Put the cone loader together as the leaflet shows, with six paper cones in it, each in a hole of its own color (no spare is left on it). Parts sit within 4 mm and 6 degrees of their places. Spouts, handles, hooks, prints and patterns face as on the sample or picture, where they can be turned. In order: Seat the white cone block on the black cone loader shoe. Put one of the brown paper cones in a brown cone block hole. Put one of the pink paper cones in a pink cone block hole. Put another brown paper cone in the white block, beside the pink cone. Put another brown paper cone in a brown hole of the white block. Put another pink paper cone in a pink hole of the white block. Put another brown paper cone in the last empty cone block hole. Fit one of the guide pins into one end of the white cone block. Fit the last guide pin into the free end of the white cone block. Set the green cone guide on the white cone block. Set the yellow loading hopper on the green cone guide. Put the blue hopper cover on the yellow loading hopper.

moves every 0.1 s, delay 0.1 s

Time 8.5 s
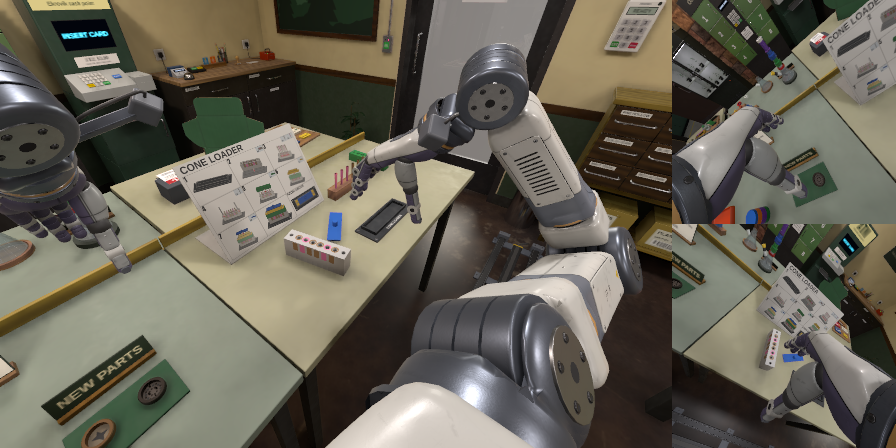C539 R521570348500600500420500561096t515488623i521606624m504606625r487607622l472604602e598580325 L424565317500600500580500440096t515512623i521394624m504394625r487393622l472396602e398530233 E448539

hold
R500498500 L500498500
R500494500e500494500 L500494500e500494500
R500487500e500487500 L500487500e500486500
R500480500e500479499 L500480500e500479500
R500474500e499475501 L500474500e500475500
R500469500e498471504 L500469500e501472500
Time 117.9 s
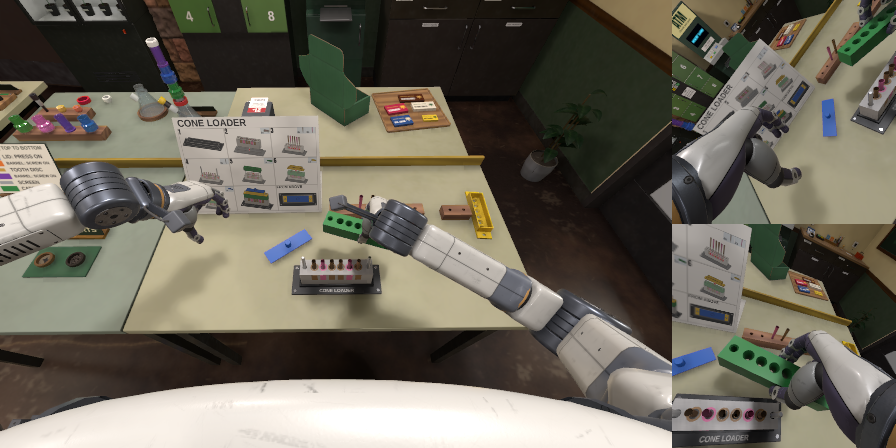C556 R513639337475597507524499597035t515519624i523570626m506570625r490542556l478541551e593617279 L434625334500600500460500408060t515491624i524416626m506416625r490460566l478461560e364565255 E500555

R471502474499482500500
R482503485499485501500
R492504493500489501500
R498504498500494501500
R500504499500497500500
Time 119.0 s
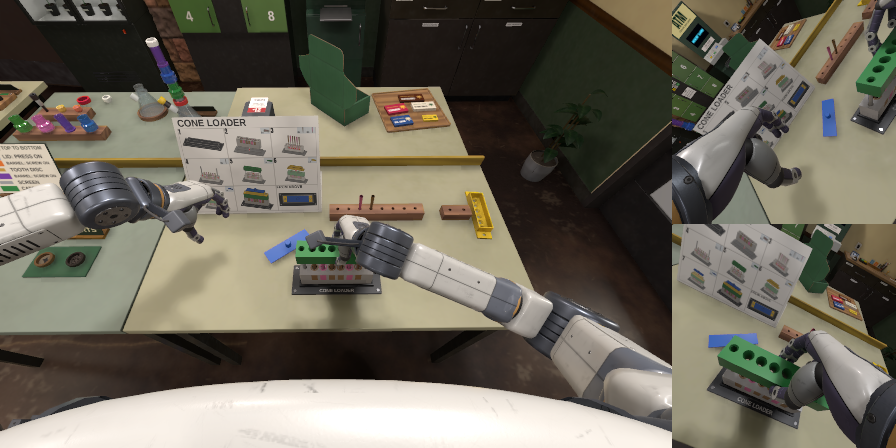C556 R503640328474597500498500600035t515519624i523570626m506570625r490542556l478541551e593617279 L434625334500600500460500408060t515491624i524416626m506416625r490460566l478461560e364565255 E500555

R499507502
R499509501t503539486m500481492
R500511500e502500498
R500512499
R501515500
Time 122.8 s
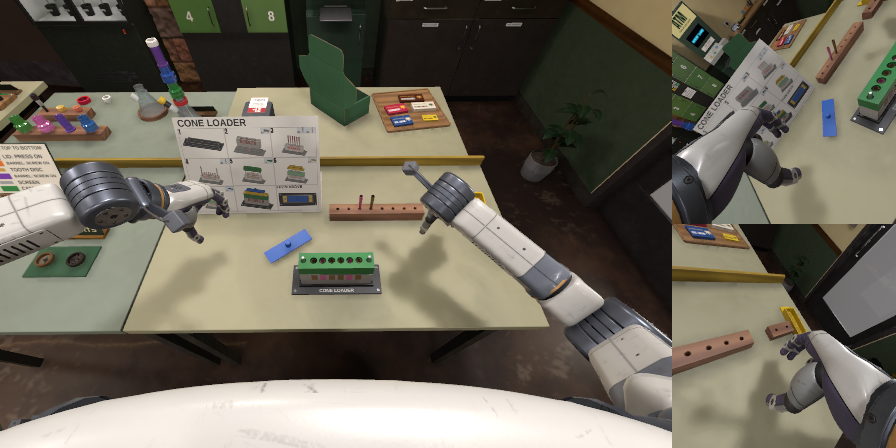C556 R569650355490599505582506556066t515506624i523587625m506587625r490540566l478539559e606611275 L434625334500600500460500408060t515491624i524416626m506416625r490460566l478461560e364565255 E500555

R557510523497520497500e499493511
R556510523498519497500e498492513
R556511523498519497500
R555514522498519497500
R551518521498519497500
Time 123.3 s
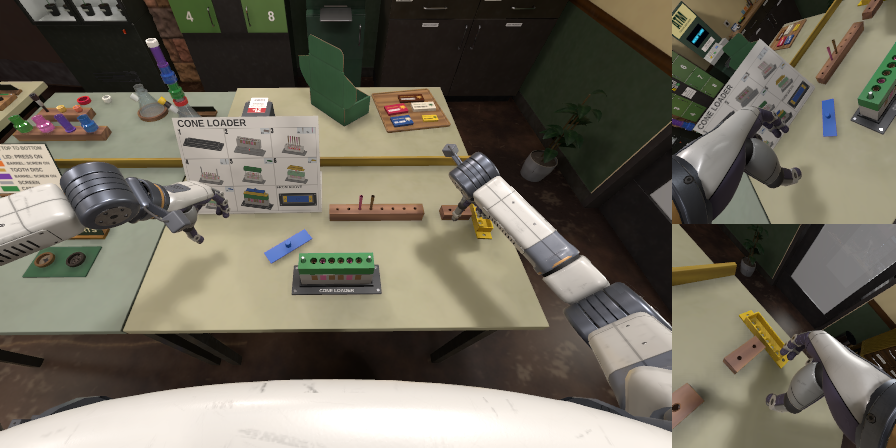C556 R596655367495600503596504527066t515506624i523587625m506587625r490540566l478539559e604607282 L434625334500600500460500408060t515491624i524416626m506416625r490460566l478461560e364565255 E500555

R540522517498519497500
R528523513498518497500
R516521507499515498500
R507516504499510498500
R502511501500506499500
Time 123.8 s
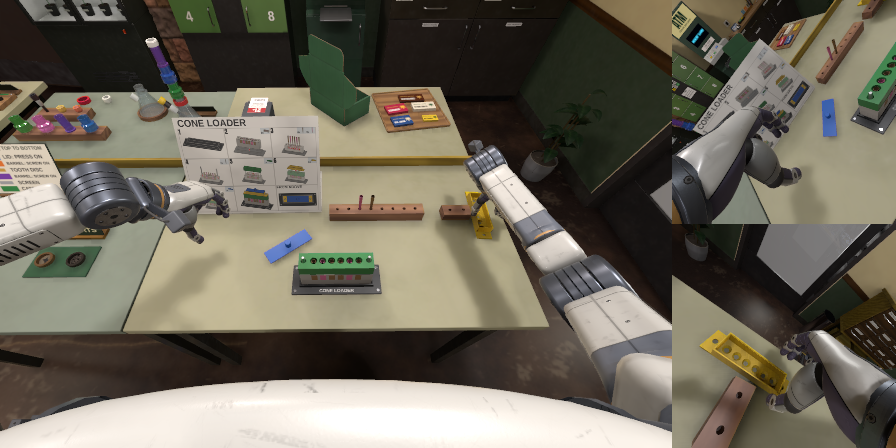C556 R611664373499600500600501499066t515506624i523587625m506587625r490540566l478539559e596605291 L434625333500600500460500408060t515491624i524416626m506416625r490460566l478461560e364565255 E500555

R500507500
hold
hold
hold
R499506501
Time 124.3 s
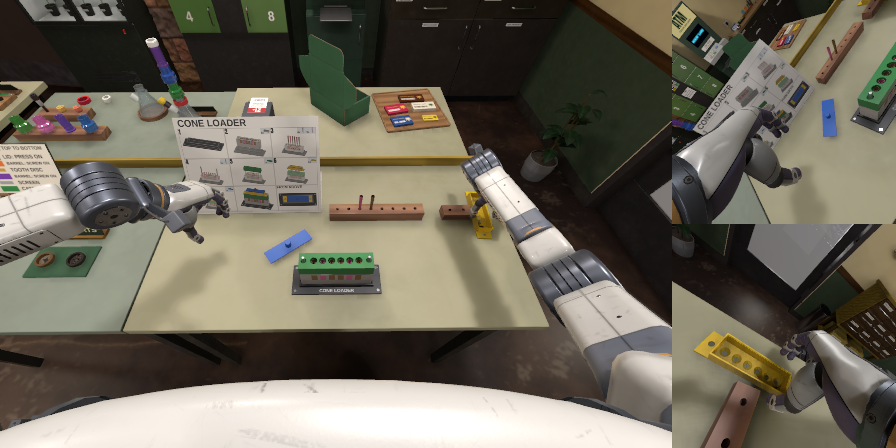C556 R611667373500600500600500495066t515506624i523587625m506587625r490540566l478539559e594606292 L434625334500600500460500408060t515491624i524416626m506416625r490460566l478461560e364565255 E500555

R499513501499500499500
R499517501
R499516500
R500510499
R500505499
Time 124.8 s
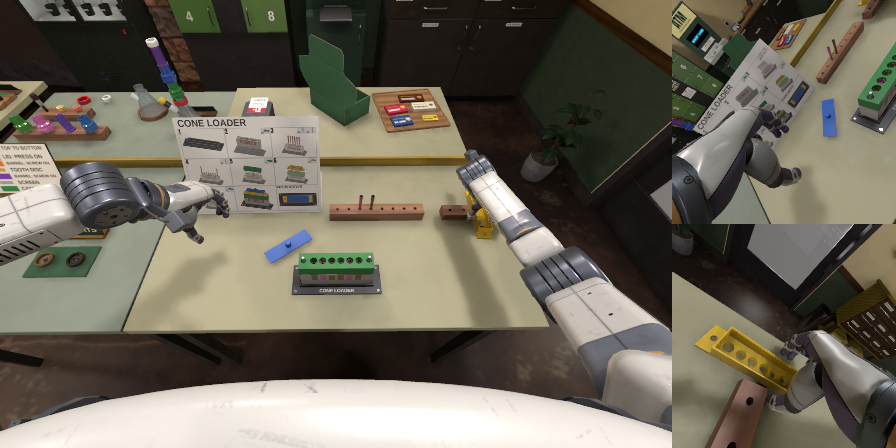C556 R611673373500600499600499495066t515506624i523587625m506587625r490540566l478539559e591606293 L434625334500600500460500408060t515491624i524416626m506416625r490460566l478461560e364565255 E500555

hold
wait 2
Rt500506500i500495500m500495500
hold
Rt500506500i500495500m500495500
Rt500505500i500495500m500495500
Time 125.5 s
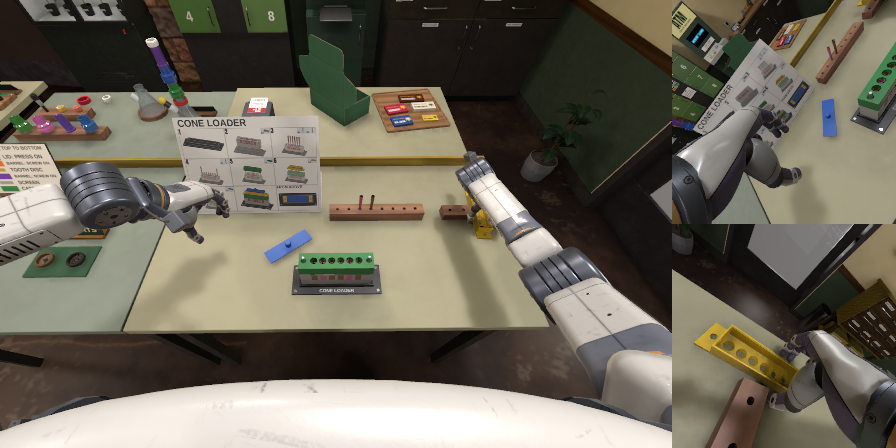C556 R611673373500600499600500495058t515511624i523584625m506583625r490540566l478539559e591606293 L434625334500600500460500408060t515491624i524416626m506416625r490460566l478461560e364565255 E500555

Rt500504500i500495500m500495500
Rt500504500i500495500m500495500
Rt500504500i500495500m500495500
Rt500504500i500495500m500495500
Rt500503500i500495500m500495500
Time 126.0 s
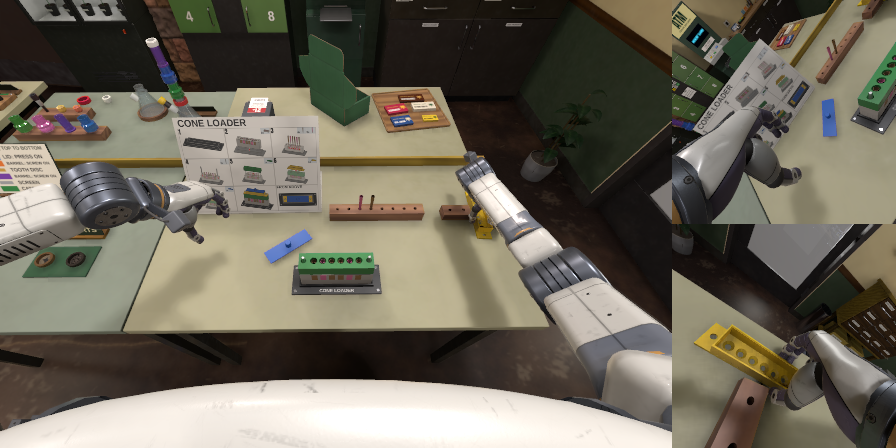C556 R611673373500600499600500495042t515517624i523575625m506575625r490540566l478539559e591606293 L434625334500600500460500408060t515491624i524416626m506416625r490460566l478461560e364565255 E500555

Rt500504500i500495500m500495500
Rt500501500i501500500m500499500
Rt500510499i500497500m500497499r500500499l501500499
Rt501520496i499493498m500493497r500500497l501500497
Rt502525494i498489497m500489496
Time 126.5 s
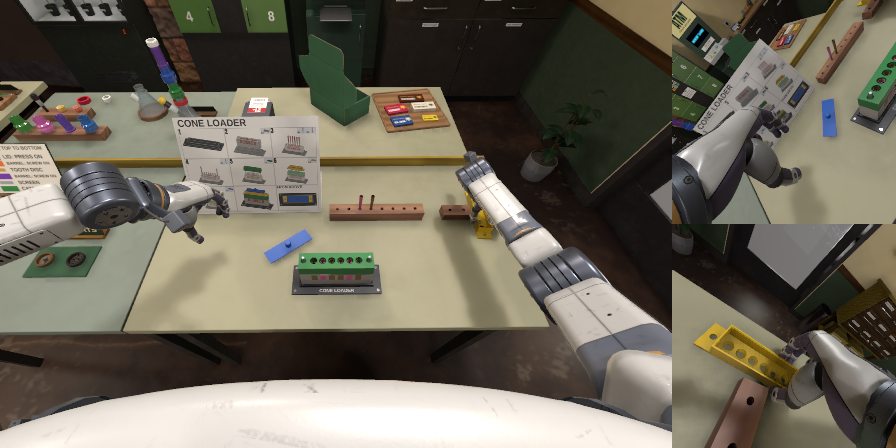C556 R611673373500600499600500495037t515520624i524572625m506573625r490540564l479539558e591606293 L434625334500600500460500408060t515491624i524416626m506416625r490460566l478461560e364565255 E500555

R500496500500499500500t502523494i499489497r500500497l500500497
R500488500500498500500t502524494i499487497m499487496r500500497
R498478500500494500500l500500498
R495470498501488500500r500500497l501501498e524498485
R488466494500483500500e529498480
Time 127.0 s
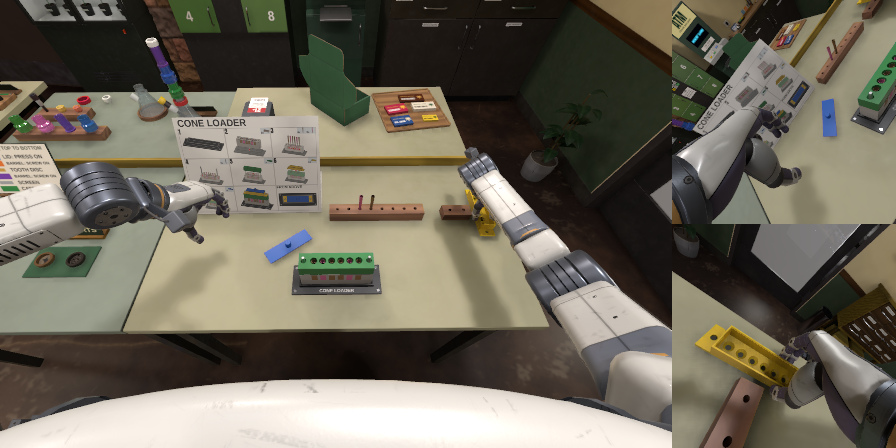C556 R610667373500600500600500502036t515520624i524572625m506572625r491540560l479540554e596606290 L434625334500600500460500408060t515491624i524416626m506416625r490460566l478461560e364565255 E500555

R480467490500480500500r500501497l500501498
R470471487500479500500
R461475483500479500500
R454480480500479500500r499501499l500501498
R449485478500479501500
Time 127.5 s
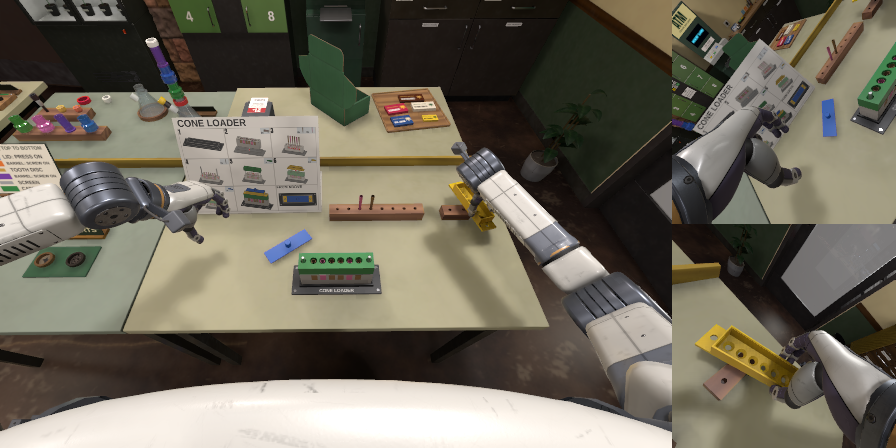C556 R596653366501600500594499535036t515520624i524572625m506572625r490541557l479541552e606607281 L434625334500600500460500408060t515491624i524416626m506416625r490460566l478461560e364565255 E500555

R448489478500479501500
R448490478500480500500r500502499e503503492
R448490478500480500500
R448491477499479500500
R448491477499479501500
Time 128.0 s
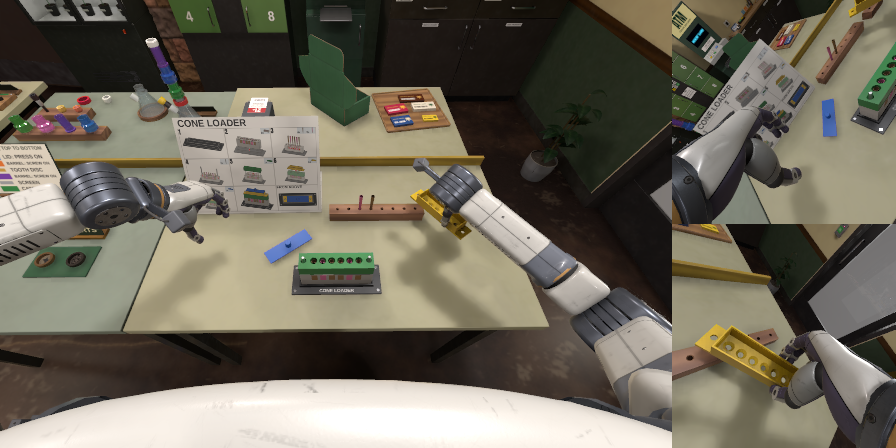C556 R572649355501600501577499564036t515520624i524572625m506572625r490543556l478542551e607609276 L434625334500600500460500408060t515491624i524416626m506416625r490460566l478461560e364565255 E500555

R449490478500479501500
R449490478500479500500e493504503
R448490478500479500500e492503505
R447490478500479500500e489504508
R448490478500479501500e486505508
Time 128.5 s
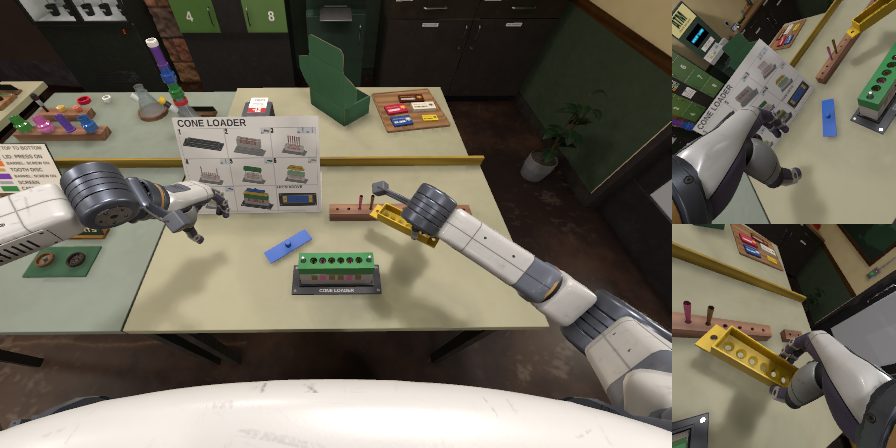C556 R550644345501600501553499585036t515520624i524572625m506572625r490543556l478542551e604611277 L434625334500600500460500408060t515491624i524416626m506416625r490460566l478461560e364565255 E500555

R448491477499480500500e483506509
R447491477499481500500e479506511
R447491477500482500500e476507512
R446492477500482501500e473507512
R451494478500482501500e476506511
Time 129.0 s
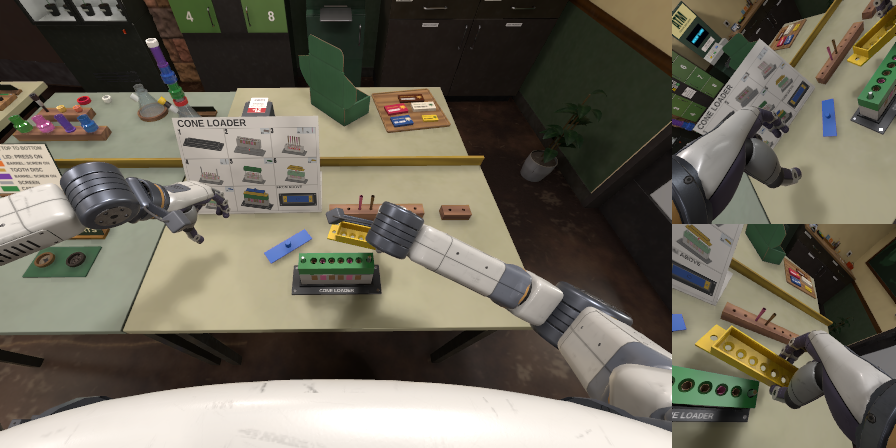C556 R522640333501600501521499598036t515520624i524572625m506572625r490543556l478542551e593615283 L434625334500600500460500408060t515491624i524416626m506416625r490460566l478461560e364565255 E500555

R461498482500483500500e483503508
R475501488500485500500
R486502494500488501500
R495504498500493501500
R499504500500496500500
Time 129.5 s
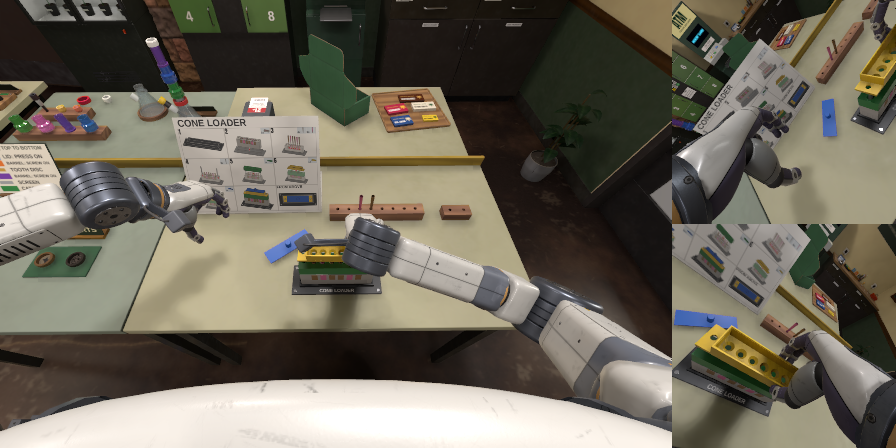C556 R511640328501600501500499600036t515520624i524572625m506572625r490543556l478542551e589615285 L434625334500600500460500408060t515491624i524416626m506416625r490460566l478461560e364565255 E500555

R500504500
hold
hold
R500500500500500501500
hold
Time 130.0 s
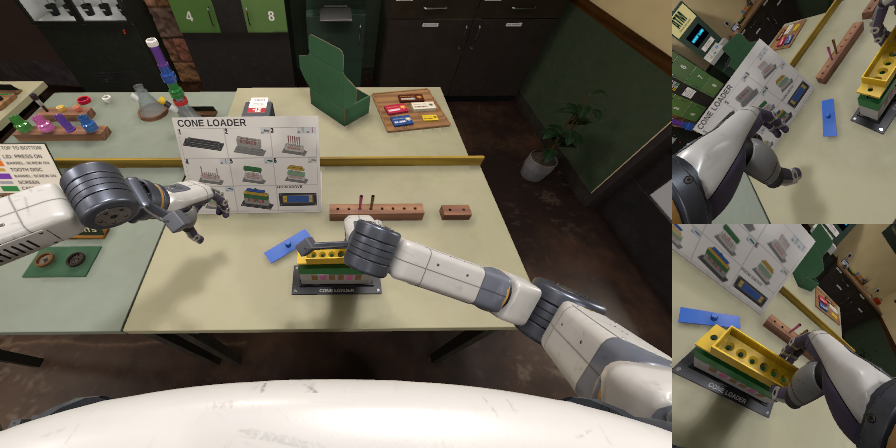C556 R511641328501600501498499600036t515520624i524572625m506572625r490543556l478542551e590615284 L434625334500600500460500408060t515491624i524416626m506416625r490460566l478461560e364565255 E500555

hold
R501501500499500502500
R501503500499500504500
R501504500
hold
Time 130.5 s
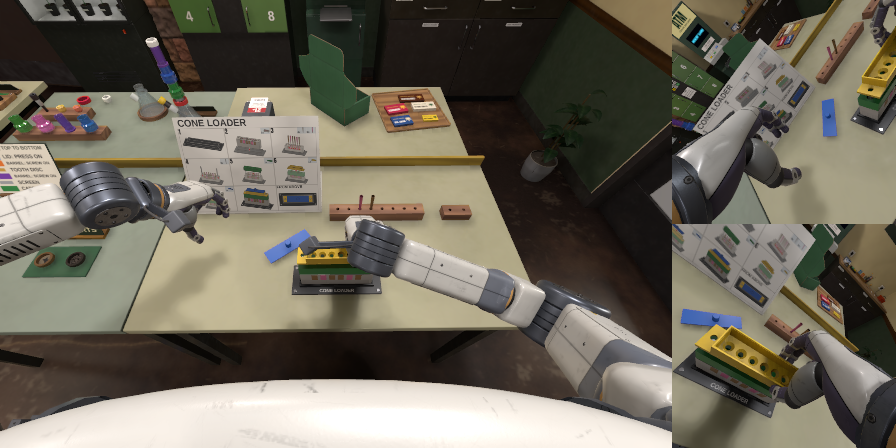C556 R511642328497600500498500600036t515520624i524572625m506572625r490543556l478542551e591615283 L434625334500600500460500408060t515491624i524416626m506416625r490460566l478461560e364565255 E500555

hold
hold
R500501500499501500500
R500502500
R499504500
R499507499t502525493m500488497
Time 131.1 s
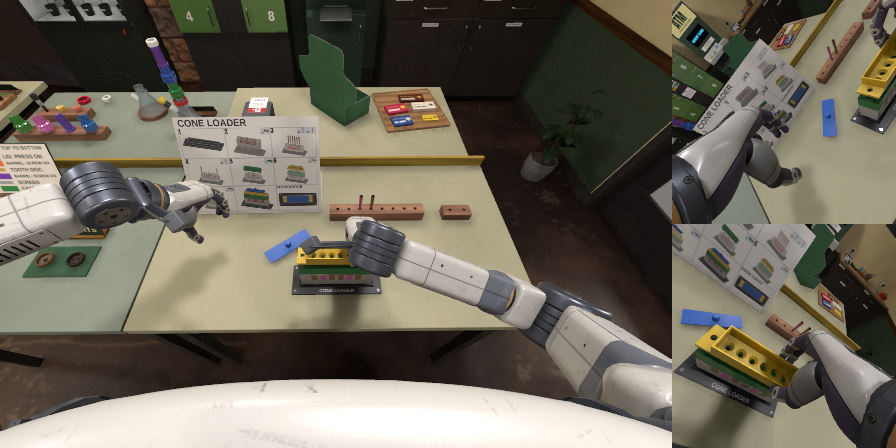C556 R511643328497600499499501600036t515520624i524572625m506572625r490543556l478542551e591616283 L434625334500600500460500408060t515491624i524416626m506416625r490460566l478461560e364565255 E500555

R500509499
R501510500
R501509501
R500508501
R500505500
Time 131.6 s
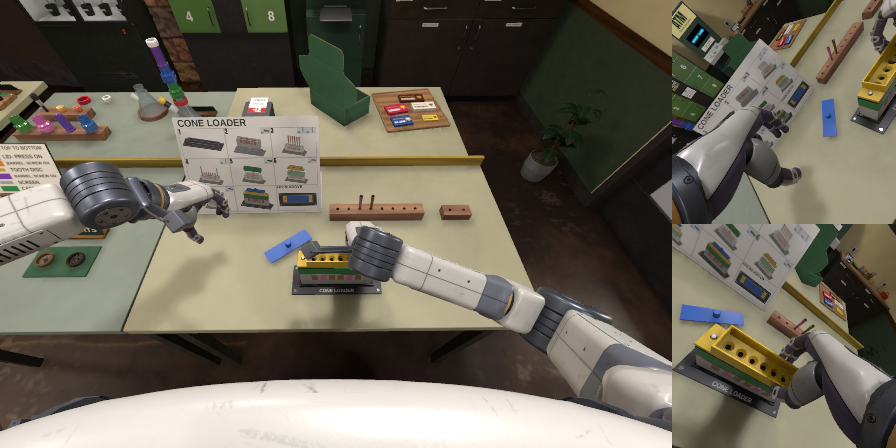C556 R511647328497600499499501600036t515521624i524572625m506572625r490543556l478542551e591617281 L434625334500600500460500408060t515491624i524416626m506416625r490460566l478461560e364565255 E500555

hold
hold
R500502499501500498500
R499503499501500497500
hold
R499502500500500499500
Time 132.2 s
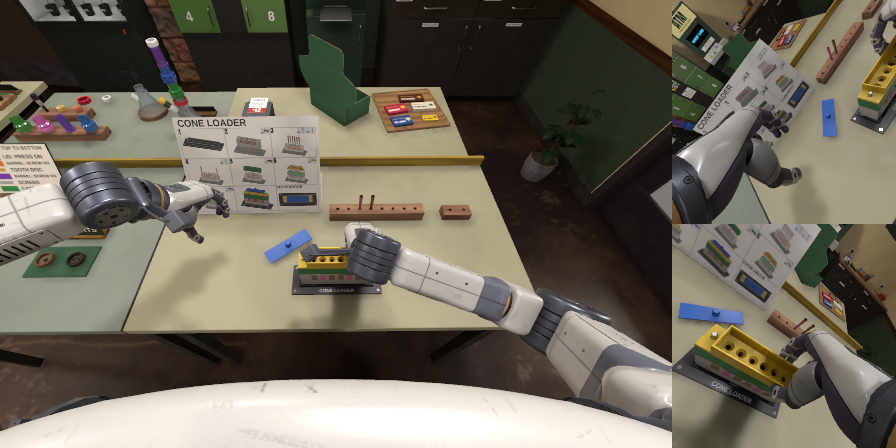C556 R511648328499600501499499600036t515521624i524572625m506572625r490543556l478542551e590617281 L434625334500600500460500408060t515491624i524416626m506416625r490460566l478461560e364565255 E500555

hold
hold
Rt501513498i499494499m500494499 L505506503500497500500t500495500i500505500m500505500
Rt500501500i500500501m500499500 L512513507500494500500
Rt500498500i500502500m500502500 L522524512500488500500t500495500i500505500m500505500e512521527
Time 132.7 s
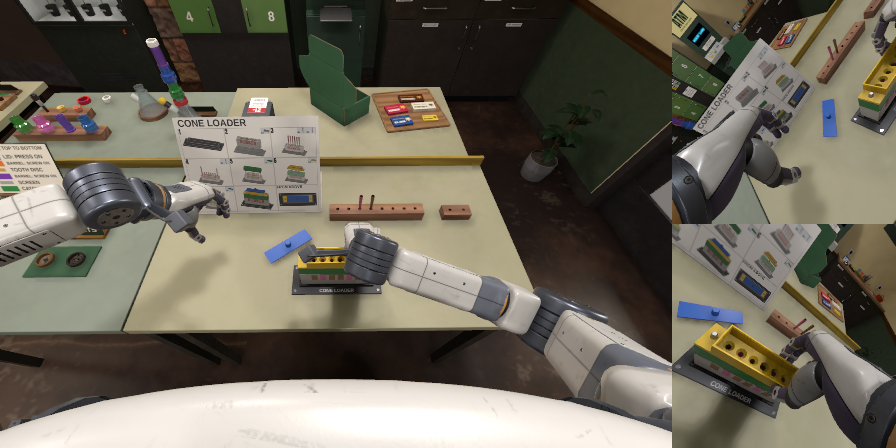C556 R511648328500600501499499600035t515521624i523572625m506572626r490543556l478542551e590617281 L435626334500600500462500408055t515488625i524419626m506419625r490460566l478461560e364565256 E500555

R500501500t500494500i500505500m500505500 L528531516500484500500t500496500i500505500m500505500e519530534
Rt500489500i500511500m500511500r500499502l500499501 L533536519500481500500t500496500
R500498500t500490500i500510500m500510500r500496504l500498505 L536539519500480500500t500501500i500501500m500501500
R500491500t500494500i500506500r500499505l500499504 L537541519500481500500t500491499i499506499m500505499r500500499l501500499
R501483500500499500500r500499503l501498504 L538542519501482500500t500498500i500501500m500501500r499500500l501500500
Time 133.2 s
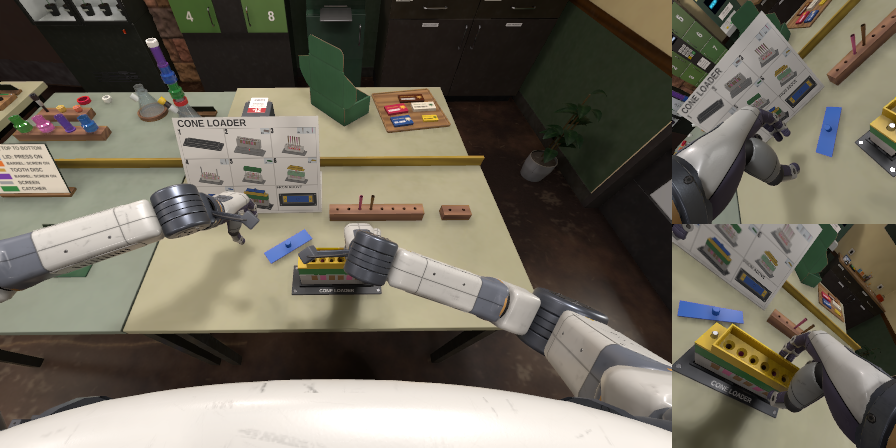C556 R511648327500600501499499600058t515510624i524583626m506583626r490541559l478540554e590617281 L449642342500600499488499401045t515484625i524424626m506424625r490460566l478461560e374580271 E500555

R508475501500495500500r500501504l501499504e510489509 L536543519501482500500t500490499i499505499m500505499r500500499l500500499
R517472503500491500500l500499504e523482507 L535543518501481500500t500502500i500498500m500498500r500500501l500500501e547538525
R533473505500489500500r500501503e539475500 L528539515500482500500
R545477507500489500500t500501500r500500502 L521532511500483501500
R553482507500490500500 L511524505500486501500
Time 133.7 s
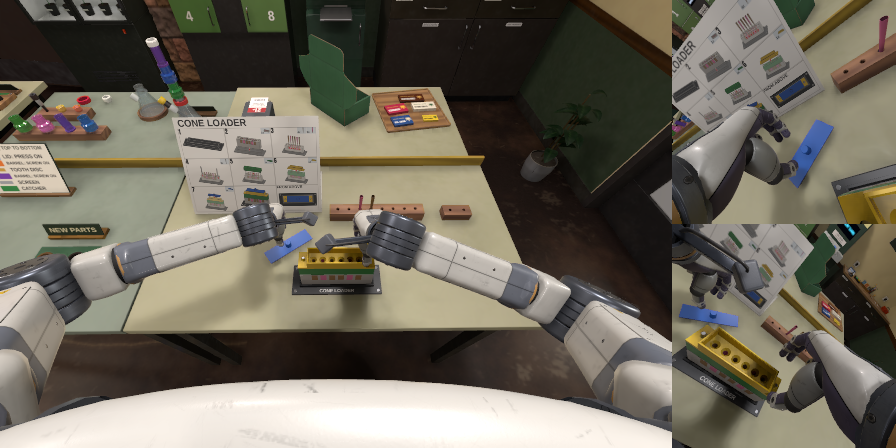C556 R519637329500600501488499599059t515509624i524584626m506584626r490542564l478539559e597611283 L464661350501600500517500402039t515480624i523426625m506426625r490460567l479461560e395599284 E500555

R555485507500490500500r500499501 L506515502501490500500r500500499
R555487507499490500500r500499501 L501508501501495500500
R555488507499490500500 L500505500500498500500
R555488508500489500500 L499503500
R555489508500489500500
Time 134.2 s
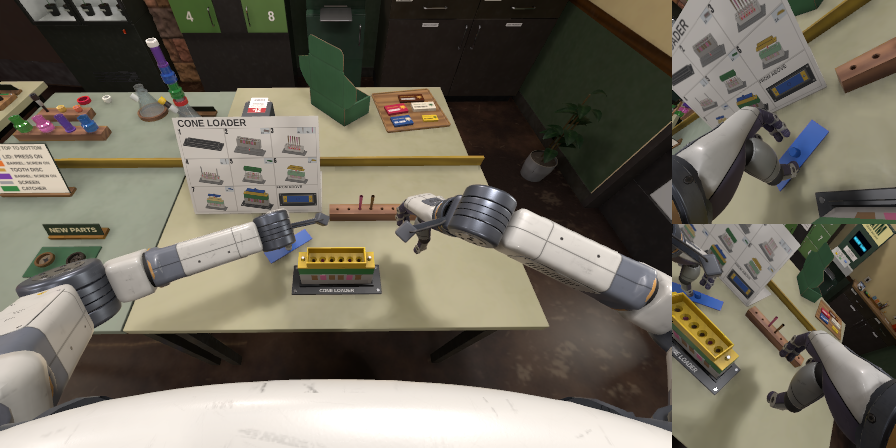C556 R544630333500600500471500596059t515510624i524584626m506584626r490540566l478539559e623595272 L467667351500600500529500404041t515481624i523426625m506425625r490460566l479461560e402605286 E500555

R552490507500490500500
R545491506500492500500
R534493505500494500500 L500500500
R523495504500495500500
R513497502
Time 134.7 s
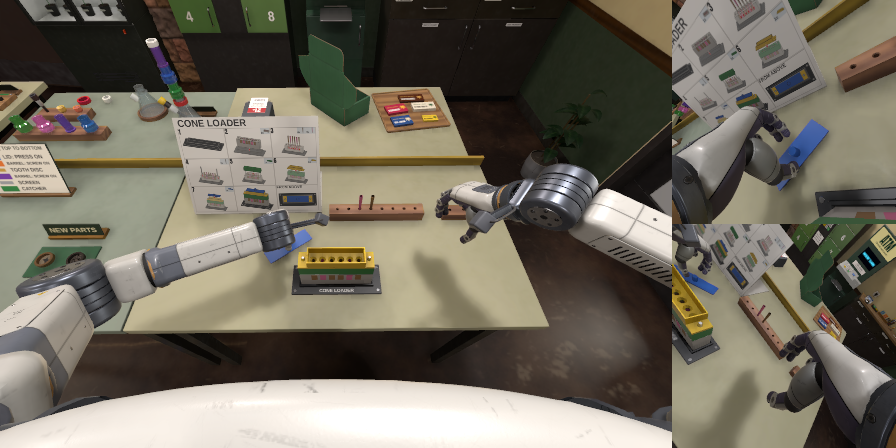C556 R565626336500600500458500591059t515510624i524584626m506584626r490540566l478539559e637577259 L466667352500600500529500404041t515481624i523426625m506425625r490460566l479461560e402605286 E500555

R508498501500498500500
hold
R502500500
hold
hold
hold
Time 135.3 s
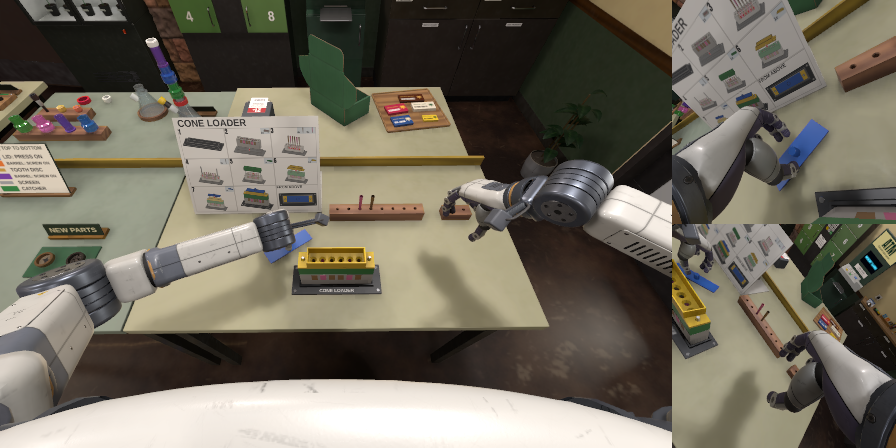C556 R568625336500600500456500590059t515510624i524584626m506584626r490540566l478539559e638573256 L467667351500600500529500404041t515481624i523426625m506425625r490460566l479461560e402605286 E500555

L500505500
L500510500
L500514500
L500513500
L500509500
hold
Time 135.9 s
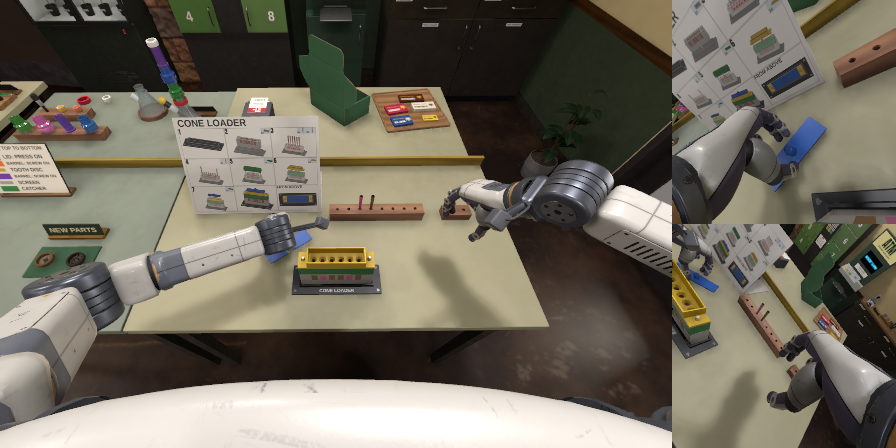C556 R568625336500600500456500590059t515510624i524584626m506584626r490540566l478539559e638573256 L467671352500600500529500404041t515481624i523426625m506425625r490460566l479461560e403607285 E500555

hold
hold
Lt500495500i500504500m500504500
hold
Li500504500m500504500
Lt500496500i500504500m500504500
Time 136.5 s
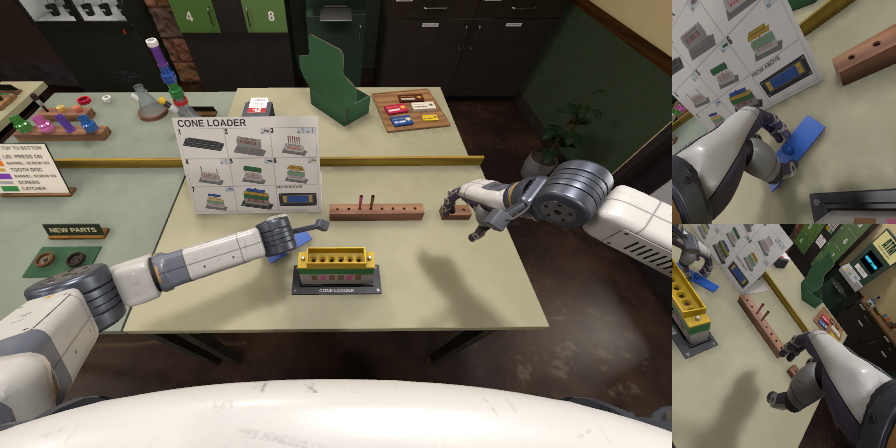C556 R568625336500600500456500590059t515510624i524584626m506584626r490540566l478539559e638573256 L467672352500600500529500404034t515477624i523429625m506428625r490460566l479461560e404607285 E500555

Li500504500m500504500
Lt500497500i500504500m500504500
Lt500497500i500504500m500504500
Lt500496500i500504500m500504500
Li500504500m500504500
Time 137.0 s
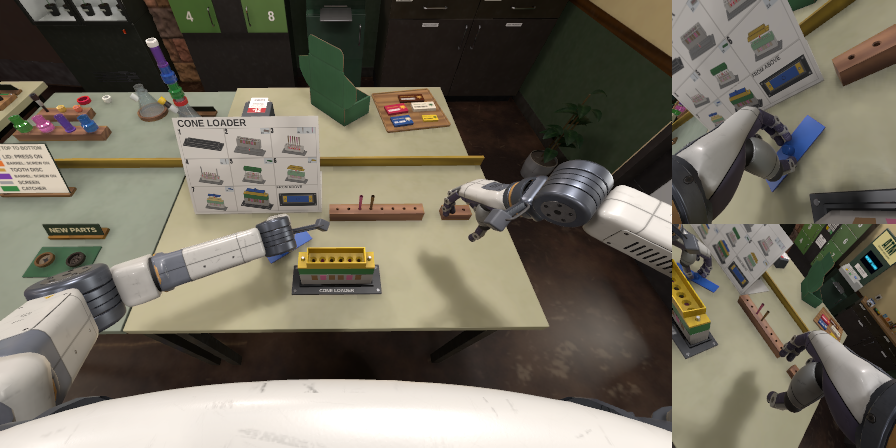C556 R568625336500600500456500590059t515510624i524584626m506584626r490540566l478539559e638573256 L467672352500600500529500404023t515472624i523435625m506435625r490460566l479461560e404607285 E500555

Lt500496500i500504500m500504500
Lt499496500i500504500m500504500
Lt499496500i500505500m500504500
Lt500496500i500505500m500504500
Lt500501500i500505500m501500500
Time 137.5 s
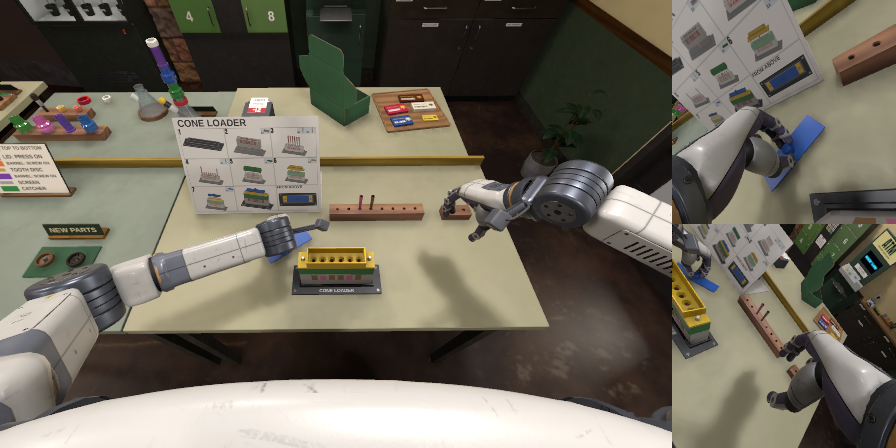C556 R568625336500600500456500590059t515510624i524584626m506584626r490540566l478539559e638573256 L467672352500600500529500404012t515468624i524441625m506440625r490460566l479461560e404607285 E500555

Lt500496499i500501499m500501499l500500499
Lt501490497i499503498m500503498r500500498l500500498
Lt501486496i499504498m500505498r500500497l501500497
Lt501490497i499504499m500504499r500500497
L500495500m500505498r500500497l501499497
